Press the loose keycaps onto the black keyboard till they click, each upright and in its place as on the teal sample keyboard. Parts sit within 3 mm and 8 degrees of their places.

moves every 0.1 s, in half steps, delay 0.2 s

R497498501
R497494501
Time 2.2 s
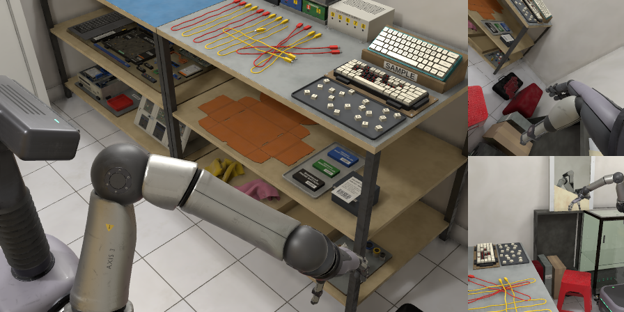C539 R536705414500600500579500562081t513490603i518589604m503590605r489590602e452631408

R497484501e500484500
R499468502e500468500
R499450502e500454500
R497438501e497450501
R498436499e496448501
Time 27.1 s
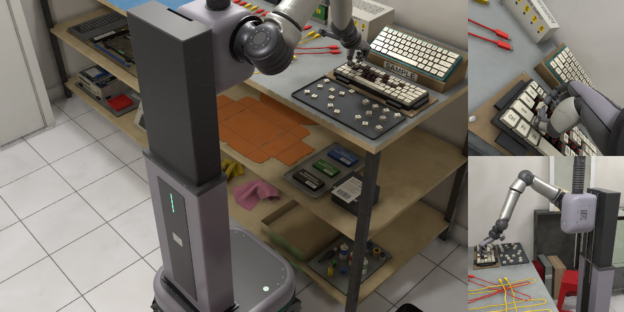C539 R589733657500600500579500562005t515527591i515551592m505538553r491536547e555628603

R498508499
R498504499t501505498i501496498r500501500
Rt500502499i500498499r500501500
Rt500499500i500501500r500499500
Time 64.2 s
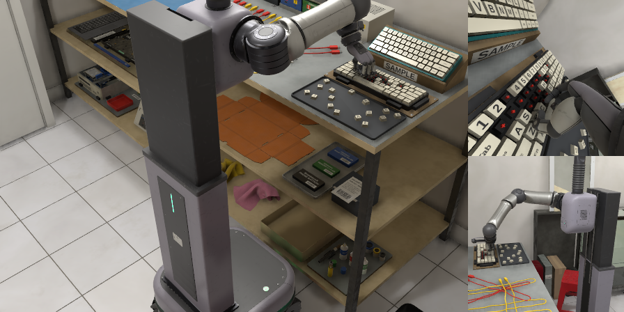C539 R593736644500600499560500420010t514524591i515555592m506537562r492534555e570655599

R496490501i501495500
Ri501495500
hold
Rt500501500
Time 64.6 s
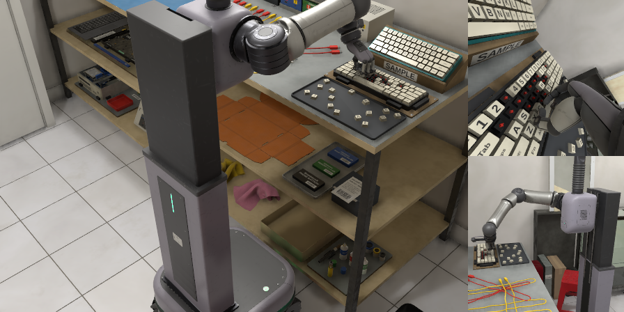C539 R593735644500600499559500420003t514528591i515550592m506537562r492534555e569654599

Rt500499499i500498499
Rt500499499i500498499m500500498r500500499
Rt500499500i500499500m499500500r500501500
Rt500501500i500499500m500500499r500500499
R498500499t500503501i500501501m500500501r500500501
Rt500502500i500499500r500499500
R498502499t500503500i500501500r500500501
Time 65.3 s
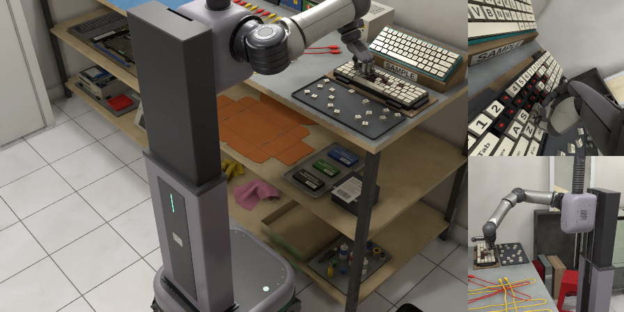C539 R593735644500600499559500420001t514528590i516546592m505537562r492534555e569654599

hold
R497502501t500501500
hold
R497502501
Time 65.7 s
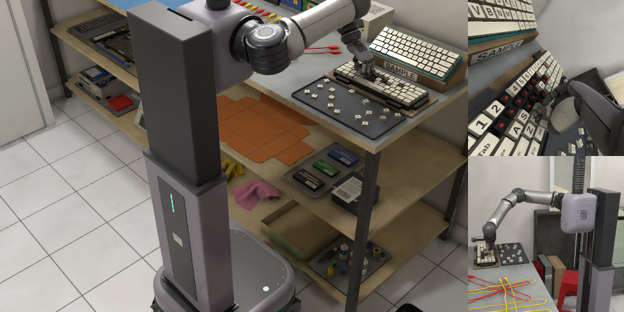C539 R593735644500600499559500420000t515531590i516547592m505537562r492534556e569654599

R498506499
R498514499
R498520499
R496524501
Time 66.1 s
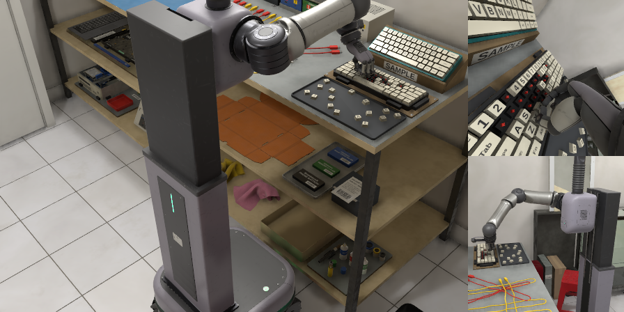C539 R593736644500600499559500420000t515531590i516547592m505537562r492534556e569654599

R496528501
R496532501t500498502i499502502
R496532501t500499501i499500501m500500499r500500499
Rm500500498r500500498
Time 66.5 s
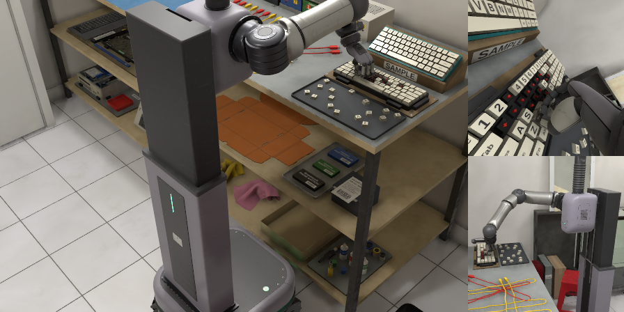C539 R593737644501600500559500419000t514532589i516547589m505537562r492534556e569655600

hold
Rm500500498r500500498
hold
R497526501r500500499
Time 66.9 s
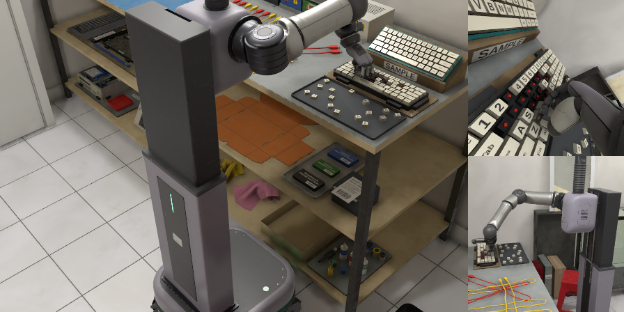C539 R593738644501600500559499419000t514532587i516547588m505537560r492534554e569656600

R497512501t500497504i499502504e503510497
R497496501t500494504i499506504m500500501r500500501
R497482501t500491504i498509504m500500503r500500502
R489472502500502500500t500490503i498510503
R454466505500514500500t500493501i499507501
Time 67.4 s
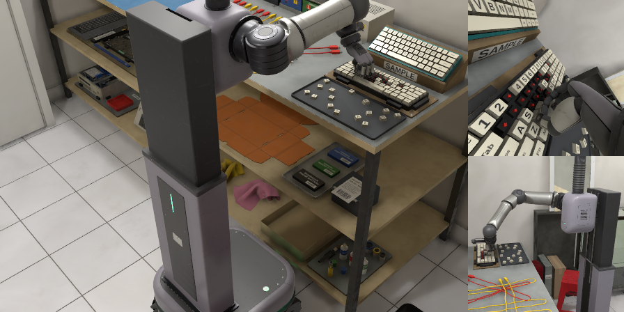C539 R593737644500600500559500419000t514531589i516548589m506537560r492534554e569656600

R413468507500528500500t500497500i500502500r500500501
R383478511500538500500e481492523
R374490514500540500500t500501500i500499500e468486535
R390500511500536500500e445464552
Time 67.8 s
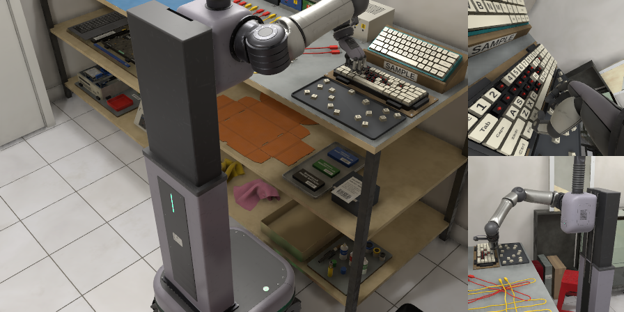C539 R584732645500600500551500414012t514522591i514557592m506537562r492534555e568652600

R421504508498528499500e431450556
R454504503498518499500e445462542
Re469480521
R494502500
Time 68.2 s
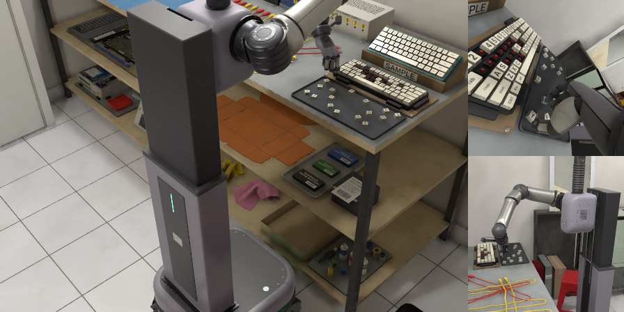C539 R566732647501600500532499405011t514523591i514556592m506537562r492534556e560647608

hold
hold
hold
hold
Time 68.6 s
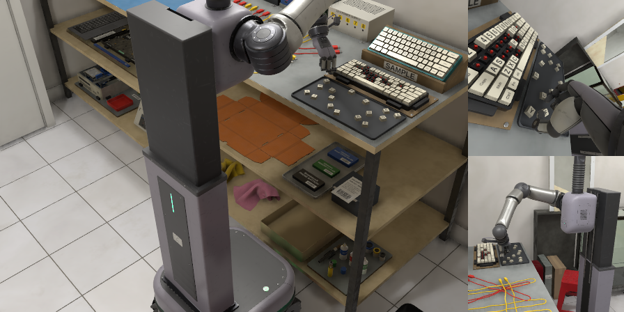C539 R564733647500600499530499405011t514523591i514556592m506537562r492534556e556645611

hold
R498520499
R499540497502500501500
R499548497
R498542499
R498528499
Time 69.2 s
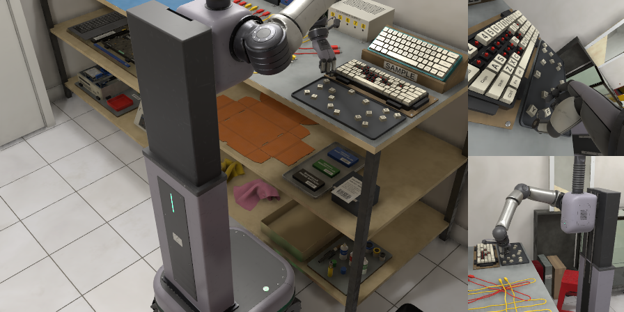C539 R564736647500600500530500405011t514523591i514556592m506537562r492534556e556647612

R498516499t500503500i500496500
Rt500504500i500495500
hold
Rt500503500i500497500
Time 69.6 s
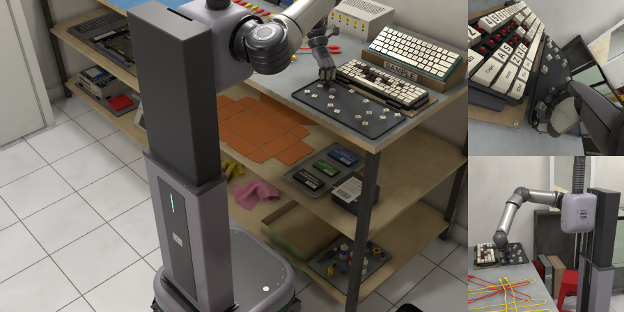C539 R564742647500600500530500405010t514524591i514555592m506537562r492534556e556650613

hold
Rt500498499i500498499
Rt500500498i501496498m500500498r500500499
Rt500503497i501494497m500500497r500500497
Rt501505498
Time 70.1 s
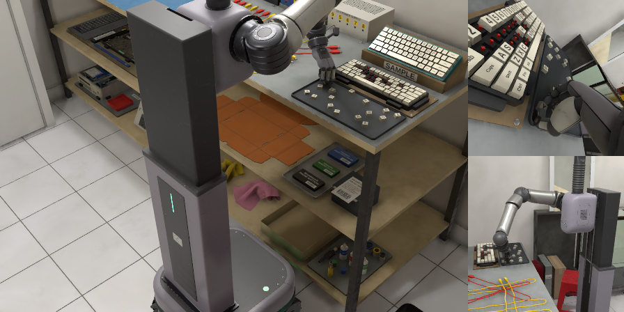C539 R564742647500600500530500405005t514527591i515551592m506537562r492534556e556651613

Rt501507498i501494498m500500497
Rr500500498
Rm500500497r500500498
Ri501494497r500500498
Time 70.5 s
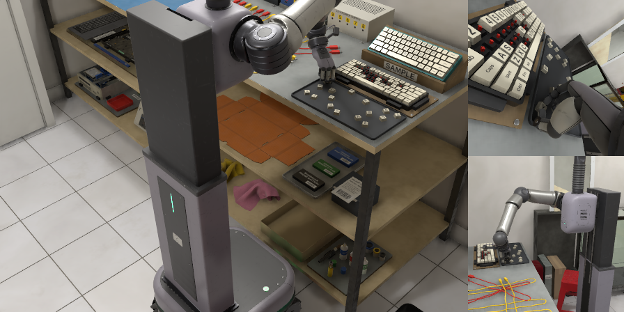C539 R564742647500600500530500405005t514526590i515550591m506537559r492534553e556650613

hold
Rm500500498r500500498
R498498499
R498492499
R498478499m500500498r500501498
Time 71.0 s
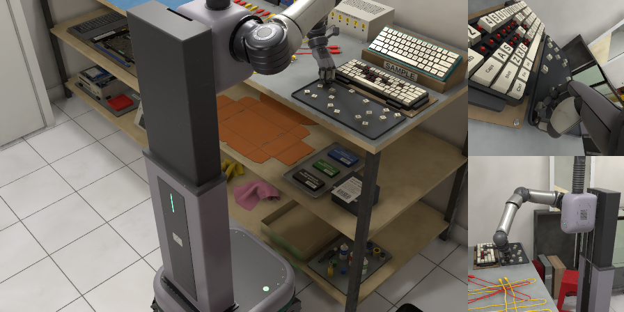C539 R564742647500600500530500405005t514526590i515550592m506537556r492534550e556650613

R502462501500498500500
R515450499500480500500
R533446497500456500500
R558462493500424500500m500501499r500501499e511448470
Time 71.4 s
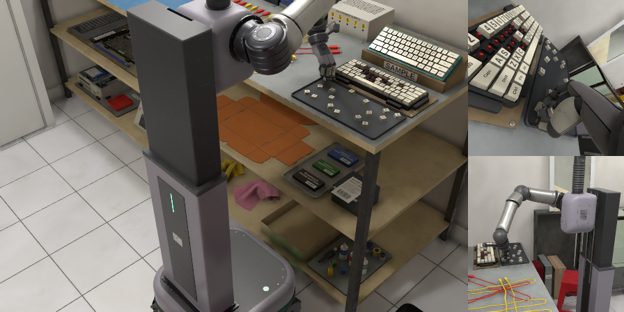C539 R565738647500600500531500405005t515526590i515550592m506537554r492535548e556648612

R576480491500402500500e518452462
R587494489500388500500e525458454
R591498488501384498500e529458444
R589498490501382498500e533462438
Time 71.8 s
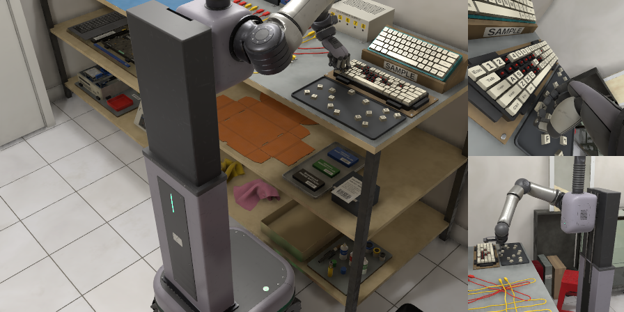C539 R575732646499600500571501429005t515526590i515550592m506538553r492536547e557639607

R589498490501382498500e538470431
R589498490500382500500e541478423
R587498489500386500500e542488419
R577498492500398500500e539498427
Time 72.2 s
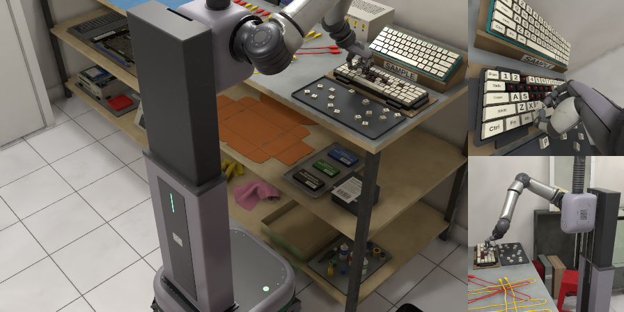C539 R592732645500600500600500494005t515526590i515550592m506538553r492536547e563632597

R562498493501414498500
R544502495501440498500
R527506497501464498500
R511506500500482500500
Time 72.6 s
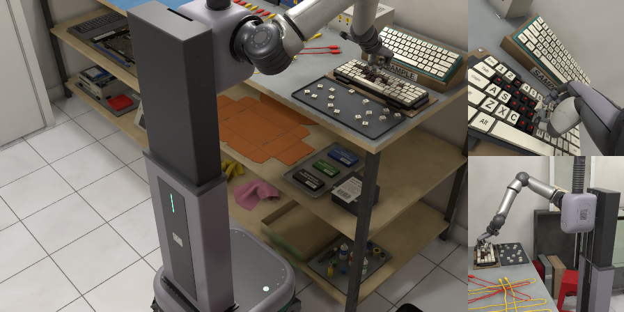C539 R605732643500600500586500552005t515526590i515550592m506538553r492536547e570631584

R502504501500494500500
hold
hold
hold
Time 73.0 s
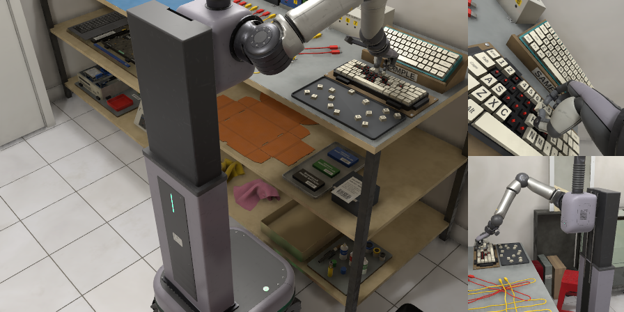C539 R608733643500600500579500562005t515526590i515550592m506538553r492536547e572633582

hold
hold
R497498501
R497498503
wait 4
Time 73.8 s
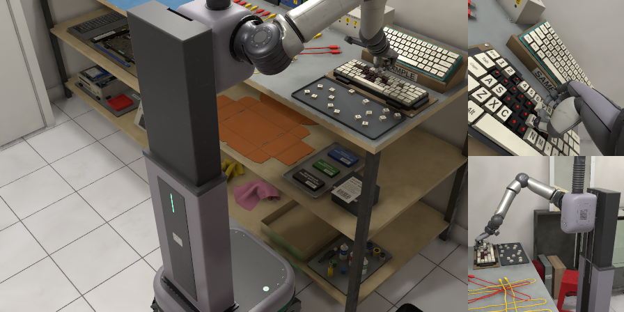C539 R608733643500600500579500561005t515526590i515550592m506538553r492536547e572633582

R498506499
R498514499500502500500
R498518499
R498514499
R496508499
